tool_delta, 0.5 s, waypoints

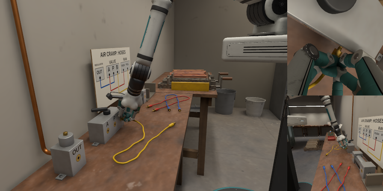R -98 323 803, -32 89 33, 59 -8 80, 6, tips 0 -3 136, 2 7 136, -12 -6 124, -4 15 143, -10 -10 142. Base. Camera 380, -1 27 96, 100 4 0

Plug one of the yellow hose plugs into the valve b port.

R512496504500499499506t500511491i479499478m505496500r517468467l530518468
